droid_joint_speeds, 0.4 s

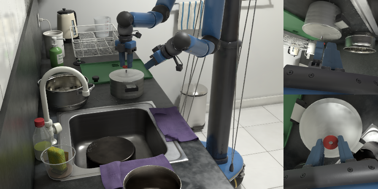R joints -42 38 64 0 -102 0, 506 169 1048, 0 0 -100, -67 74 0, 34. L joints 43 -2 116 53 -107 -73, 432 309 1085, 49 -59 -64, 76 65 0, 0. Torso joints 836. Base. Camera 806 1721 1630, -21 -88 -43, -97 24 -1

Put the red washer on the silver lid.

[0.00, -0.01, -0.04, 0.00, 0.05, 0.00, 1.00, 0.00, 0.00, 0.00, 0.00, 0.00, 0.00, 1.00, 0.000, 0.000, 0.000, 0.000]
